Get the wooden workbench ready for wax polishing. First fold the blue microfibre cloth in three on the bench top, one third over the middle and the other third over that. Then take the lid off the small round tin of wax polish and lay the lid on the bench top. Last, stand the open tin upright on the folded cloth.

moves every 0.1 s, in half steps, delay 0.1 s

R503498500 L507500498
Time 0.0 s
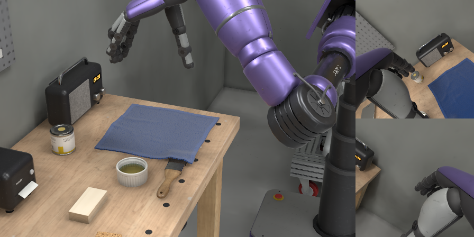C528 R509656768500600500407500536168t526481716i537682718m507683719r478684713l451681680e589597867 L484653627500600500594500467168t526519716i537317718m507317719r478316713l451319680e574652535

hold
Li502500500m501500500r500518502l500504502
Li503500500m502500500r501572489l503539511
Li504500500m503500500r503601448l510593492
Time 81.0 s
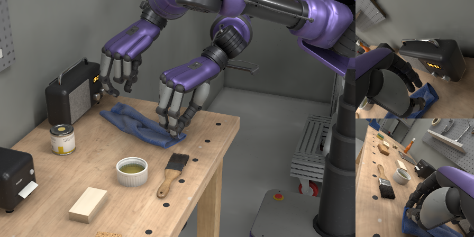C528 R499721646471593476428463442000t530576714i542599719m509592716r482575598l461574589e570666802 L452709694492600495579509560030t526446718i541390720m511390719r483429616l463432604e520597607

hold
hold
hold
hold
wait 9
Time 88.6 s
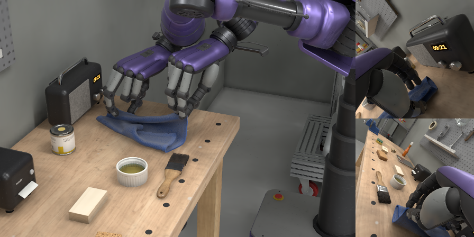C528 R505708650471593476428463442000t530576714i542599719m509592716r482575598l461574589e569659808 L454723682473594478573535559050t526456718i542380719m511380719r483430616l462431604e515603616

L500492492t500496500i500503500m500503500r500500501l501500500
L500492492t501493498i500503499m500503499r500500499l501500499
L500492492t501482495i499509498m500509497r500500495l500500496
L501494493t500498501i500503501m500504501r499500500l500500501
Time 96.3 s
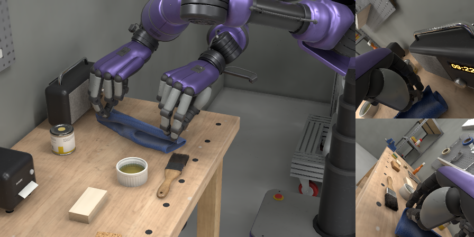C528 R497719635460586467454450426000t530576714i542599719m509592716r482575598l461574589e571670801 L442718670484598486573521565000t529425715i542404719m510408717r482425598l461426589e521603598

R501510493 L500508497
R504502496497500503500
hold
hold
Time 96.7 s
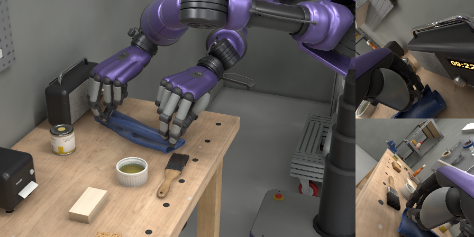C528 R496722633458584465457448426000t530576714i542599719m509591716r482575598l461574589e572675801 L441721669484598486573521565000t529425715i542404719m510408717r482425598l461426589e521605598

hold
hold
R503500497500496503500 L500498500
R503500494499494507500 L499498496
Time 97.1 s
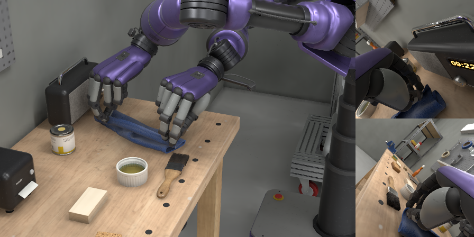C528 R496722633458584465457448426000t530576714i542599719m509592716r482575598l461574589e573676801 L441721669484598486573521565000t529425715i542404719m510408717r482425598l461426589e521605598

R503500489500488514500 L497498492
R501502484499484521500e506522503 L496498490
R500500480498482523500e513538504 L496498490
R500502483498482523500e510534501 L496498490
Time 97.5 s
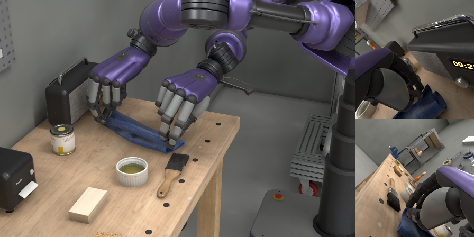C528 R495722631452579462469444423000t530576714i542599719m509591716r482575598l461574589e573677801 L440721667484598486573521565000t529425715i542404719m510408717r482425598l461426589e521605597

R501500487497486517500i495477491e506518503 L496498493
R503500491497492509500 L497496494
R506498494499496504500
R506498497499498501500
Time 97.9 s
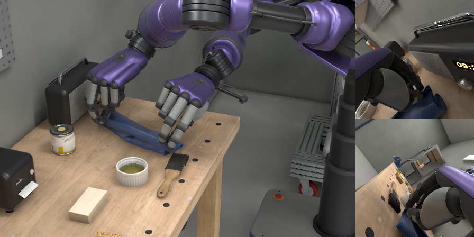C528 R494722628447573456484441421000t530576714i542599720m509591716r482575598l461574589e575682801 L439722666484598486573521565000t529425715i542404719m510408717r482425598l461426589e522605595

hold
hold
R506496497t502534485m500487493 Lm499516492
Rt500521491i496485494m501494496r500499503l501499502 Lt501478491i497512495m500508495r500501503l501501503
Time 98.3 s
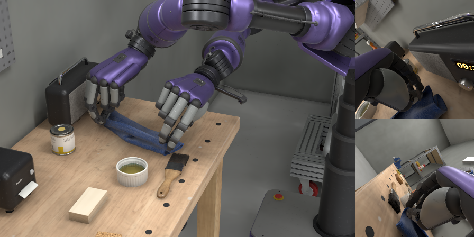C528 R494722628447572456485440421000t530576714i542599720m509591716r482575598l461574589e575682801 L439722665484598486573521565000t529425715i542404719m510408717r482425598l461426589e522605595

Rt498497500i498499498m501508501r500499507l502496508 Lt499502499i499498499m501493500r500502507l502504508
Rt496479503i499509500m501518503r500496514l502494511 L500498500t498519503i500488501m501483502r501506512l502506510
Rt496476504i500510500m501519504r500498507l501497511 Lt497523504i500487501m501482503r500503512l501503510
R501498499t498481503i501510501r500500503 Lt498519503r500501508
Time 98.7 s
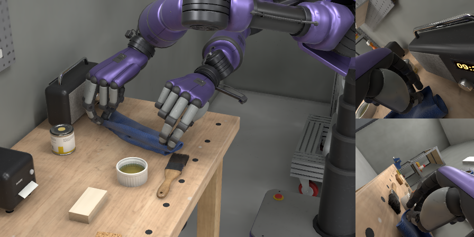C528 R494722627447572455485440421015t527564716i541604719m511605718r483572609l462568599e575682801 L439722666484598486573521565014t527436716i541396719m511396718r483430609l463432598e522605595

Rt500494501i500503500m500503500r500500504l501500503 Lt499506501i500497500m500497501r500500504l501500503
Rm500499500r500500504l501500502 Lr500500502l501500502
Rt501501500 Lm500501500
R501500499m500499500r500499502 L503496497
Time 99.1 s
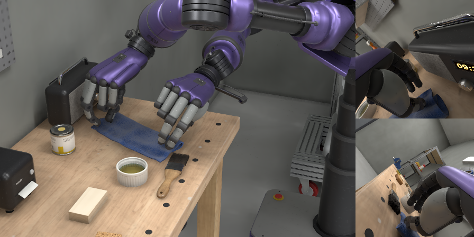C528 R494722627447572455485440421031t526553718i541610719m511611719r483572613l463568604e575682801 L439722666484598486573521565031t526447718i541390719m511389720r483430615l463432604e522605595

R500498497 L501496496
R501498496r500499502 L500498494
R501498496 L500498494
R500498497 L500496494
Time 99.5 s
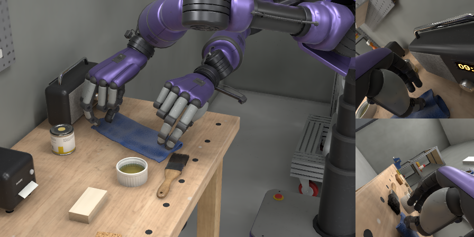C528 R494722627447572455485440421030t526554718i541610719m511610719r483571615l463568604e575682800 L438721665484598486573521565031t526447718i541390719m511390720r483430615l463432604e522605595

R499498496 L500496494
R501498496t500500499 L501496496e489500523
R501496496 L500494494e489492528
R500486494t499500500 L498484493e493486524
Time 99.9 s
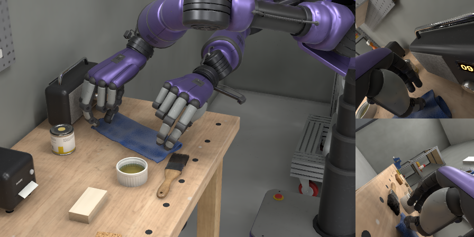C528 R493722626447572456485440421030t527554717i541610719m511610719r483571616l463568604e575681799 L438721664484598486573521565031t526447718i541390719m511390720r483430615l463432604e522605594

R498476493t500500501 L497474489e496482521
R504464499 L497460486e500482514
R509450506 L498448487
R513444513 L504442490
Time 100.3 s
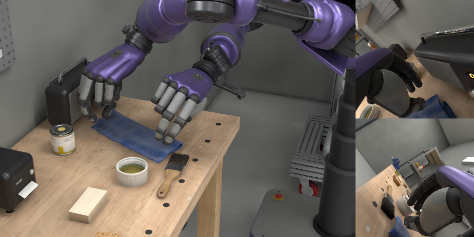C528 R492715625447572455485440421030t526554718i541610719m511610719r483571616l463568604e573677799 L437715661484598486573521565031t526447718i541390719m511390720r483430615l463432604e525599593

R517446514 L503444491
R513460510 L503458491
R507476507 L503474494
R503490503
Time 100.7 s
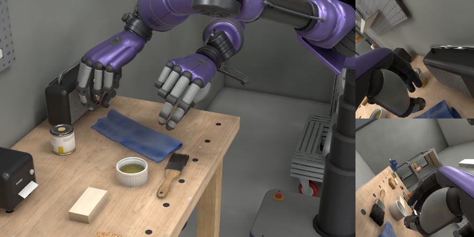C528 R495705628447572456485440421030t526554718i541610719m511610719r483571616l463568604e571670803 L437705660484598487574521565031t526447718i541390719m511390720r483430615l463432604e529595590

L501496499
hold
hold
R506498508497502497500t500496500i500503500m500504500 L497486492t500503500i500497500m500497500
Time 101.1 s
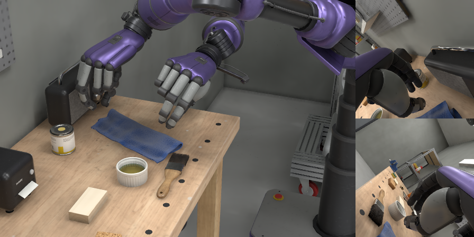C528 R495704629447572455485440421030t526554718i541610719m511610719r483571616l463568604e571669804 L437704660484598486573521565031t526447718i541390719m511390720r483430615l463432604e529594590

R505496521493506493500t500488500i500512500m500512500 L491476483
R505496541489512489500t500480500i500519500m500519500 L487476479501504499500t500511500i500489500m500489500
R505496555486516483500t500476500i500524500m500523500e516560552 L485484478503508497500t501518500i500482500m500482500
R507496562484518479500t500475500i500524500m500524500e518554556 L483494475501510496500t501523500i500477500m500477500
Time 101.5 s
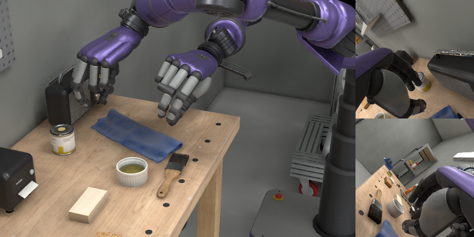C528 R496703635449573454476437427063t526537718i541627719m511627719r483571616l463568604e572676808 L434700656485598487575520563048t526455718i541381719m511381719r483430615l463432604e531594587

R505496566483518478500i500516500m500517500e514536561 L480496475503512497500t500525499i500475500m500475500
R507498568483518478500i500508500e508514564 L480494475504512499500
R507498568483520478500e504498565 L480492475504510499500
R505494566483520478500e502488564 L480494475503510497500
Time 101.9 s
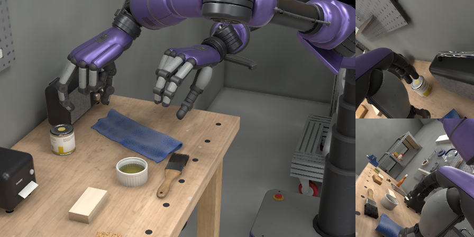C528 R497702650454573450455432442104t526517718i541647720m511647719r483571616l463568604e576687821 L429700651488599490581515556103t526483717i541353719m511353720r483430615l463432604e535596580

R507496568485518478500e500480564 L480496475503510497500
R507498568485518478500e498472565 L478496473503510500500
R508498566485518478500e502478561 L481496473503510500500
R505494566485518478500e509488556 L481494473503512500500
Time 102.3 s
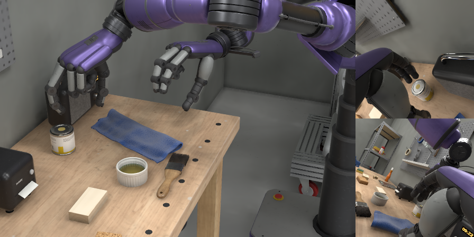C528 R498701666458572445436433462105t526517718i541647720m511648719r483571616l463568604e578688834 L424699646491599493586511550105t526484717i541353719m511352719r483430615l463432604e538599574

R505496566487518476500e508486555 L480494475504512499500
R507496568487518476500e512496554 L478494473504510499500
R507498568484518476500e521514548 L480496475504510499500
R507496568484518476500 L480494475503510500500
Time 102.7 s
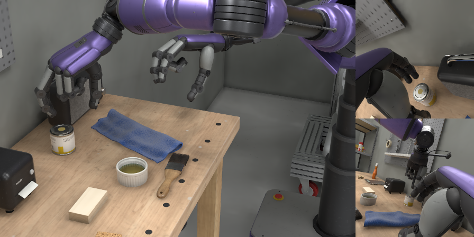C528 R500699681462571441421442481105t526517718i541647720m511648719r483571616l463568604e582690846 L419699641495600496591507541105t526484717i541353719m511352719r483430615l463432604e540601569

R507496568485518478500 L481494476503510500500
R507496568485518478500e526522539 L480494475503510500500
R508498566484518476500e526518539 L481496476503508500500
R507496568484520476500e526520536 L488498483503506500500
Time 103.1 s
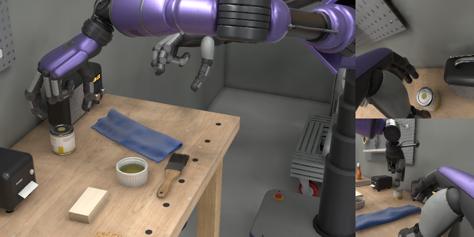C528 R501698696465568436411455501105t526517718i541647720m511648719r483571616l463568604e589697854 L414698636497600498594503533105t526484717i541353719m511352719r483430615l463432604e542603566

R507494568485520478500e526520534 L496496490
R507496568485518478500e527518535 L500496494
R507496568483518478500e527516535
R508496566483518478500e526516534
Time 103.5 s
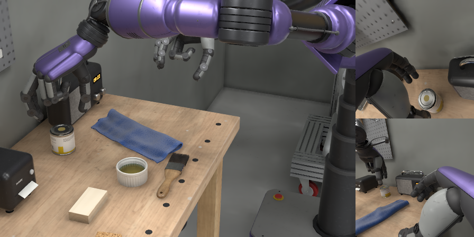C528 R502697711466564431406473521105t526517718i541647720m511648719r483571616l463568604e595703861 L412698634498600499595502532105t526484717i541353719m511352719r483430615l463432604e543605565

R508496566485520478500e526514531
R508496564485518478500e529524519
R508494558486516480500e530530512
R505500544490512485500
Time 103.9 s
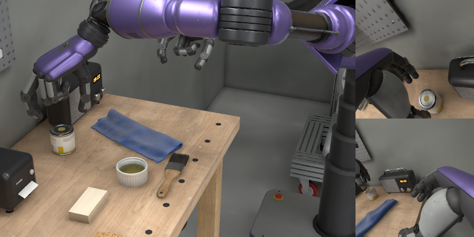C528 R504696726467560427407493537105t526517718i541647720m511648719r483571616l463568604e602709866 L412698634497600499595503532105t526484717i541353719m511352719r483430615l463432604e543605564

R502498524494508492500
R503498508
R503498500
hold
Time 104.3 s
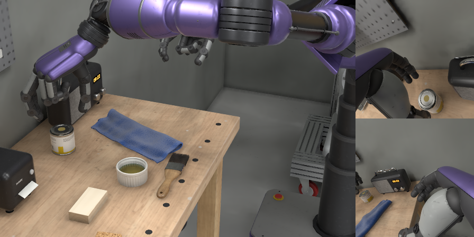C528 R504695731466558426409500542105t526517718i541647720m511648719r483571616l463568604e605712867 L412698634497600499595503532105t526484717i541353719m511352719r483430615l463432604e543605564

hold
L501506499500502500500
L501516499
L499534496
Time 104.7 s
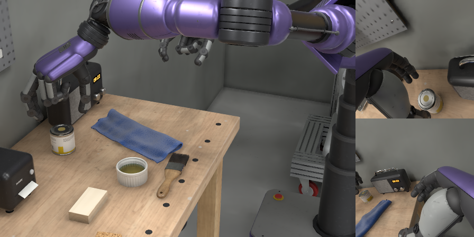C528 R504695731466558426409500542105t526517718i541647720m511648719r483571616l463568604e605712867 L412699634497600499595503531105t526484717i541353719m511352719r483430615l463432604e543605564

L499548496
L501552496e469520526
L501550496e469520526
L503546497
